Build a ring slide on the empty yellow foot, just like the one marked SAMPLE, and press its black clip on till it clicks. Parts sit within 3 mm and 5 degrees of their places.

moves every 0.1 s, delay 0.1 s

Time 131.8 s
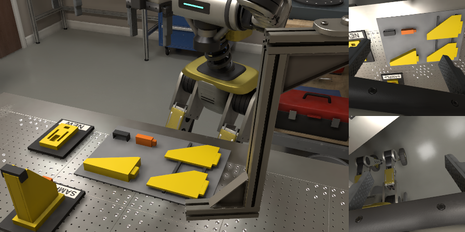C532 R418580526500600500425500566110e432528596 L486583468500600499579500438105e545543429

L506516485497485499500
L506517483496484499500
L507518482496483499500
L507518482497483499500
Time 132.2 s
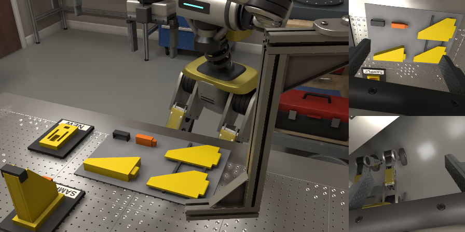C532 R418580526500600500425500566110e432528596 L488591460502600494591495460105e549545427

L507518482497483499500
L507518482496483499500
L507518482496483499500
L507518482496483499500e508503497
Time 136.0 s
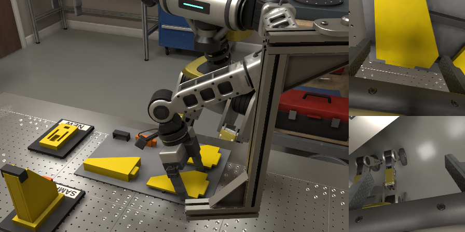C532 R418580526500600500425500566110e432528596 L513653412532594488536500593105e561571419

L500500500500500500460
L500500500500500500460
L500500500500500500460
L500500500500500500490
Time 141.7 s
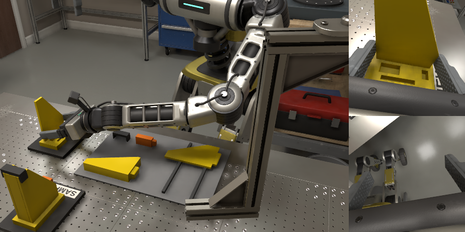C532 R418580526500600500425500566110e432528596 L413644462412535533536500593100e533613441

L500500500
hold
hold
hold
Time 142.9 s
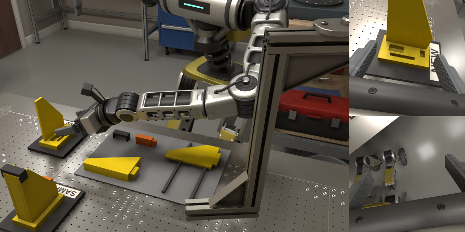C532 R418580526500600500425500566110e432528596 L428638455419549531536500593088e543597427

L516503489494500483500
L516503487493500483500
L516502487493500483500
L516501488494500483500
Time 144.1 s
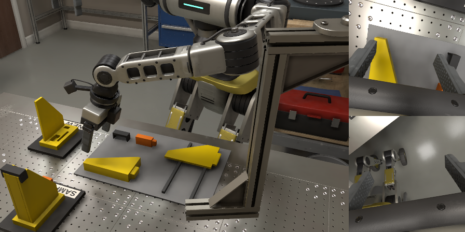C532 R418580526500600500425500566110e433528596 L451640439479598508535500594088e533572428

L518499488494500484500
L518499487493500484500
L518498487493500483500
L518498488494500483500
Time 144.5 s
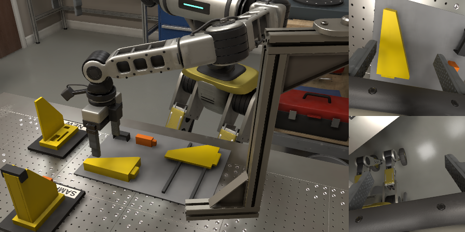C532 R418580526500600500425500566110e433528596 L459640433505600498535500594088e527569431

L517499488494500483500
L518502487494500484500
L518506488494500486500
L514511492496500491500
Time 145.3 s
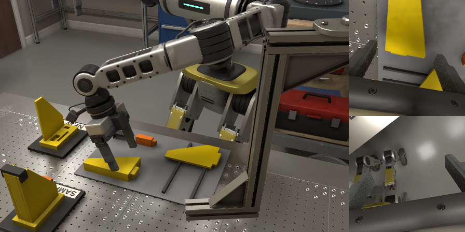C532 R418580526500600500425500566110e433528596 L470644426532594488536500593088e521571435

L500500500
hold
hold
L502506499500500501500
L504513499
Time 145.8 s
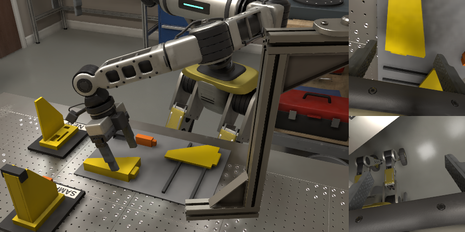C532 R418580526500600500425500566110e433528596 L470645426532594488536500593088e521572435

L506515498
L505515498
L504514499
L504511499
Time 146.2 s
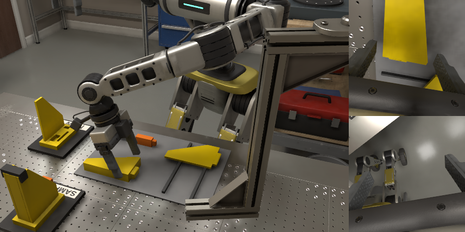C532 R418580526500600500425500566110e433528596 L472651426532594488536500593088e522575434

L503506499
hold
hold
L500500500500500500460
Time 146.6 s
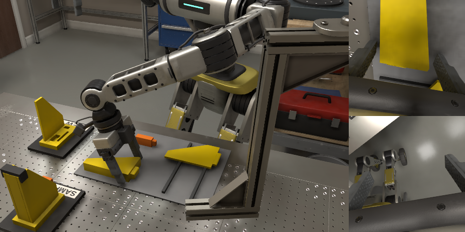C532 R418580526500600500425500566110e433528596 L473654425531594488536500593088e523576434

L500500500500500500460
L500500500500500500460
L500500500500500500490
L500498500500500500490
L500489500500500500490
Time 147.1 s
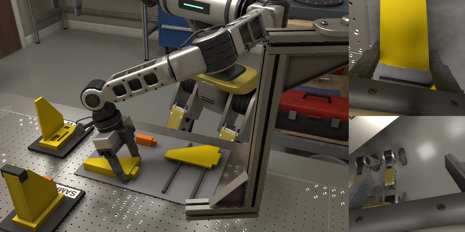C532 R418580526500600500425500566110e433528596 L473653425531594488536500593071e523576434

L499480500
L499477500
L500479500
L500488500
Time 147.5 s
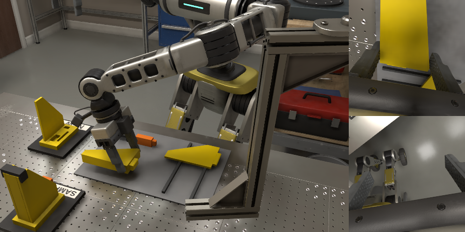C532 R418580526500600500425500566110e433528596 L473644425531594488536500593071e524571433

L500496500
hold
hold
L495498503501500503500
L490496506503500507500
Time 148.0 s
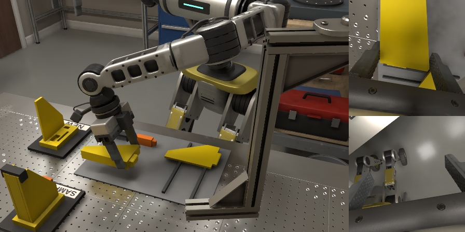C532 R418580526500600500425500566110e433528596 L472643425531594488536500593071e524570433

L485493509504500512500
L480491511505500515500
L478491513506500516500
L477493514507500517500e509496494
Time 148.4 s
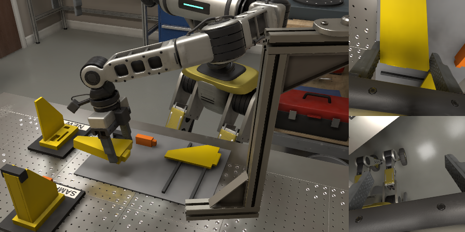C532 R418580526500600500425500566110e433528596 L465640430513599494536501593071e529569430

L477495514507500517500e510499494
L478497513507500517500
L479500513507500517500
L479500513507500517500
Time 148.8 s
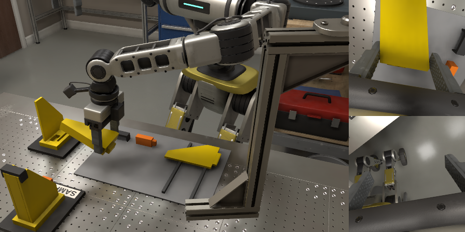C532 R418580526500600500425500566110e432528596 L455639436487599505536500593071e533570427

L479500513506500517500
L479499513506500517500
L480499513507500517500
L479499513507500517500
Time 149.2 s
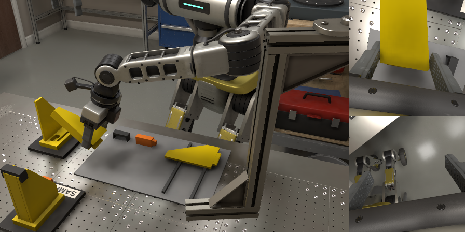C532 R418580526500600500425500566110e432528596 L446639442462592514536500593071e537576425

L479499513506500517500
L480498513506500517500
L480498513507500517500
L480498512507500517500
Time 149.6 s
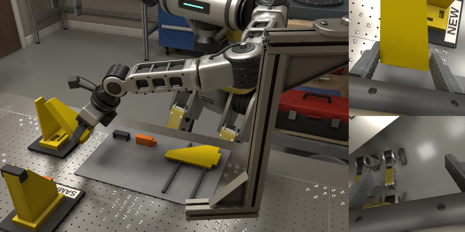C532 R418580526500600500425500566110e432528596 L436638447440577523536500593071e539584425

L480498512506500517500
L481497512506500518500
L481497513507500518500
L480498513507500517500
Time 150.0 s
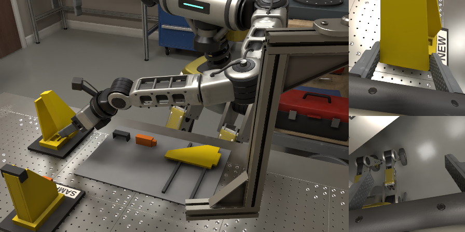C532 R418580526500600500425500566110e432528596 L428637453423556529536500593071e540595427

L478503513506500515500
L478508512505500513500
L482512509503500508500
L488513506501499503500
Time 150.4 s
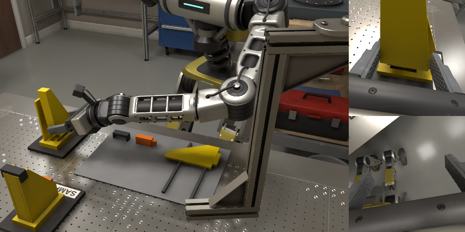C532 R418580526500600500425500566110e432528596 L418639458413536534536499593071e537610436

L494508503
L498503501500500501500
hold
hold
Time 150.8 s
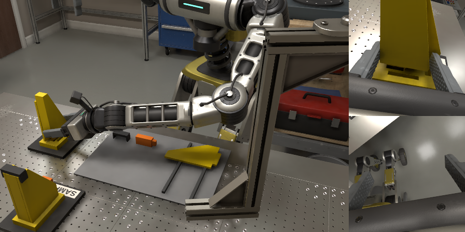C532 R418580526500600500425500566110e432528596 L416643459412534533535500594071e535613439

hold
hold
L501499500
L501498500
hold
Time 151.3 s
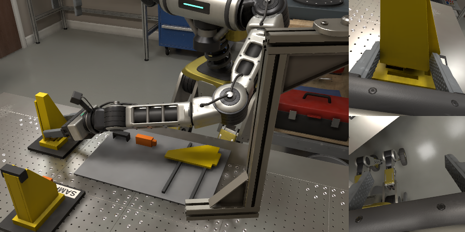C532 R418580526500600500425500566110e432528596 L416642459412534533535500593071e535612438

hold
hold
L499504499
L498507499
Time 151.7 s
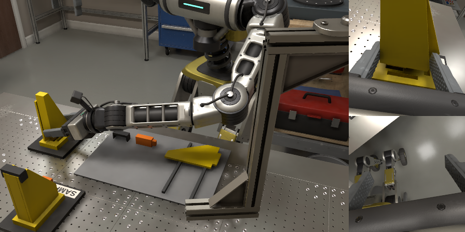C532 R418580526500600500425500566110e432528596 L416643459412534533535500594071e535613439

L498507500
L499506500499500500500
L500505500
L500505500
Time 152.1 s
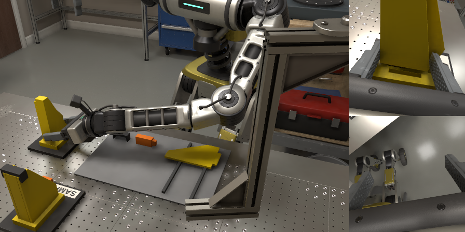C532 R418580526500600500425500566110e432528596 L415645459412534533536500593071e535614441

L500506500
L500505500
L500503500
hold
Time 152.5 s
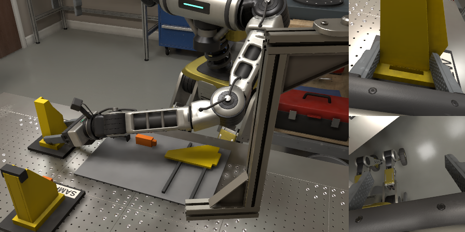C532 R418580526500600500425500566110e432528596 L415647459412534533536500593071e535616442

hold
L500501500500500500511
hold
hold
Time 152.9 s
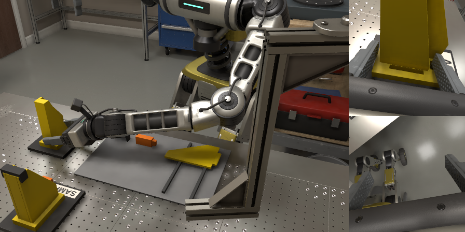C532 R418580526500600500425500566110e432528596 L415648459412534533536500593082e535616442

hold
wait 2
L508495497
L517490493
L527485490499500497500
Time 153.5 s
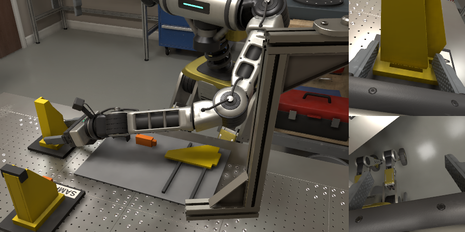C532 R418580526500600500425500566110e432528596 L419645458412534533536500593082e538615439

L531484492497500494460
L526490497496500489460
L519498501495501485460
L516501502494500483488e494456487
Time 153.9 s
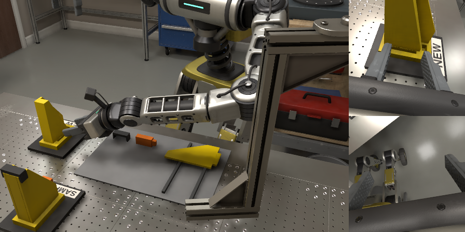C532 R418580526500600500425500566110e432528596 L430641456418549531536501593037e544598427

L517502502494500483500e492462492
L516501502494500483500e492471496
L516502502493500483500
L516501502493500483500
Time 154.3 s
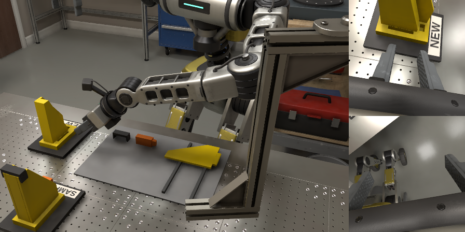C532 R418580526500600500425500566110e433528596 L437642457434571525535501593034e541584425

L516500502494500483500
L517500502494500483500
L517500502494500483500
L517499502494500483500
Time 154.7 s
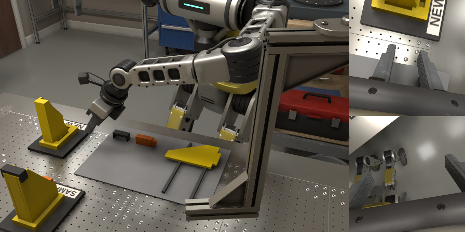C532 R418580526500600500425500566110e433528596 L445642458454587517535500594034e536575426

L517499502493500483500
L517499502493500483500
L517499502494500483500
L518499502494500483500
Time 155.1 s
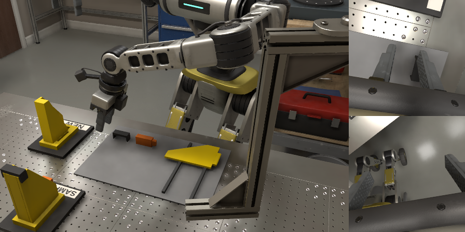C532 R418580526500600500425500566110e433528596 L453641458479597508535500594034e530569429

L518498502494500483500
L517497502493501483500
L517497501493500483500
L518497501494500483500
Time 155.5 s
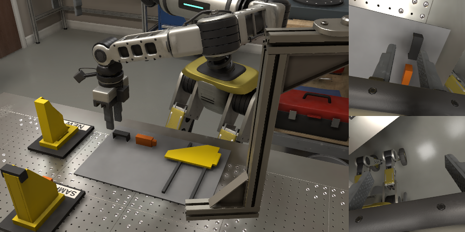C532 R418580526500600500425500566110e433528596 L460640459504600498536501593034e522565435

L518498502494500483500
L518500501494500484500
L517504500494500486500
L514510500496500491500
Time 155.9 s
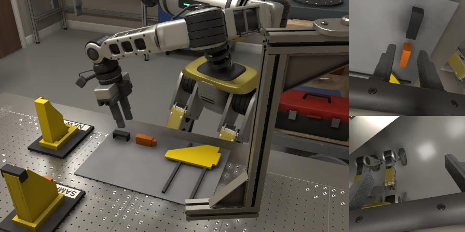C532 R418580526500600500425500566110e433528596 L468640460528595489536500593034e516565440

L510514499498500495500
L505510499
hold
hold
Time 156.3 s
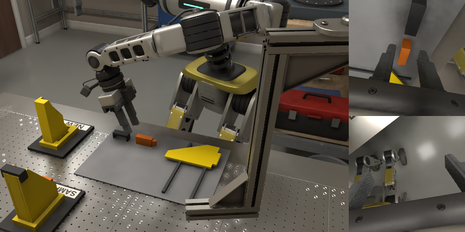C532 R418580526500600500425500566110e433528596 L471644459532594487536500593034e516567440

L502507499501500501500
L504514498
L505516498
L505515498
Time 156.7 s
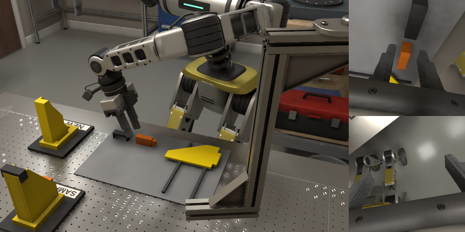C532 R418580526500600500425500566110e433528596 L472649459532594488536500593034e516570439

L505513498
L504511498
L502507499
hold
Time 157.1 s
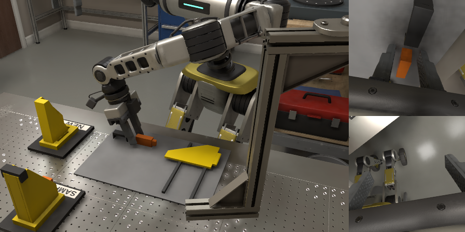C532 R418580526500600500425500566110e433528596 L474654458532594488536500593034e517572439

hold
L500499500500500500466
hold
hold
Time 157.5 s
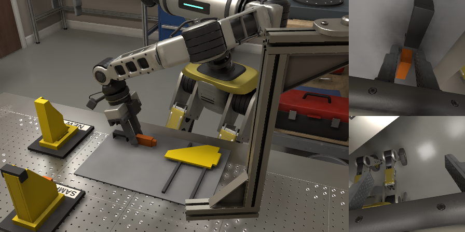C532 R418580526500600500425500566110e433528596 L474654458532594488536500593015e517572439

hold
L500498500
L500490500e501489500
L500480500e501484500
L500477501e502487499
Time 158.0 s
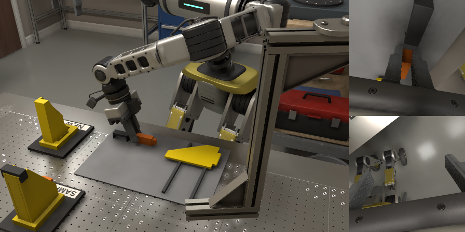C532 R418580526500600500425500566110e433528596 L474651458531594488536500593015e517568438

L500480500
L500489500
L500497500
hold
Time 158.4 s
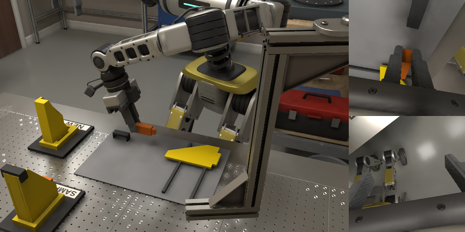C532 R418580526500600500425500566110e432528596 L474644458532594488536500593015e518565438

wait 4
L500501500
hold
hold
hold
L496494501501500503500
